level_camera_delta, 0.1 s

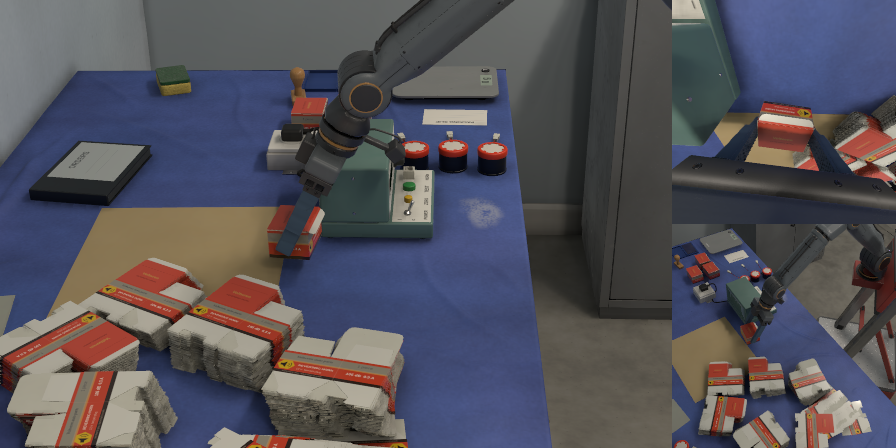R -97 829 1503, -42 90 9, -22 0 -98, 81. Camera 896, -2 48 88, 100 4 0

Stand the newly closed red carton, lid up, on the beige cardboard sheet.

R451499519500502501497
